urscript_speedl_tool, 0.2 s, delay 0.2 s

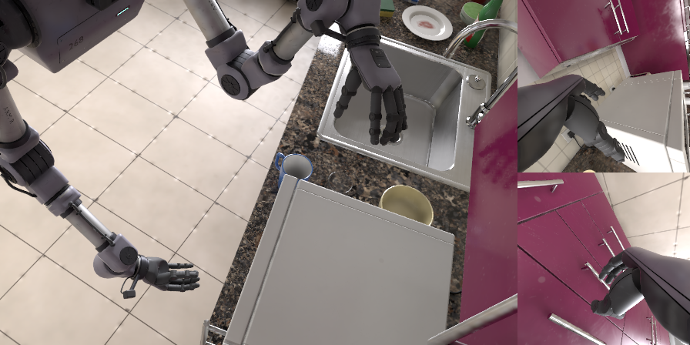R -4 1204 424, 99 -9 6, 9 100 0, 42, tips 15 18 124, 23 75 125, 5 75 125, -13 76 122, -34 76 109. L 274 627 527, -4 87 -49, -43 43 79, 96, tips 15 12 123, 26 -105 124, 5 -106 125, -16 -106 122, -40 -102 103. Base. Camera 1943, 12 83 54, 99 -14 0

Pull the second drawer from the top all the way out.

speedl(in_tool([0.000, 0.087, -0.008, 0.00, 0.00, 0.00]), a=5) # right
rq_move(143) # right
set_thumb([0.000, 0.000, 0.000]) # right
set_index([0.000, 0.000, 0.000]) # right
set_middle([0.000, 0.000, 0.000]) # right
set_ring([0.000, 0.000, 0.000]) # right
set_little([0.000, 0.000, 0.000]) # right
speedl(in_tool([-0.021, 0.037, 0.078, 0.00, 0.00, 0.00]), a=5) # left
rq_move(0) # left
set_thumb([0.000, 0.000, 0.000]) # left
set_index([0.000, 0.000, 0.000]) # left
set_middle([0.000, 0.000, 0.000]) # left
set_ring([0.000, 0.000, 0.000]) # left
set_little([0.000, 0.000, 0.000]) # left
set_base([0.000, 0.000, 0.00])
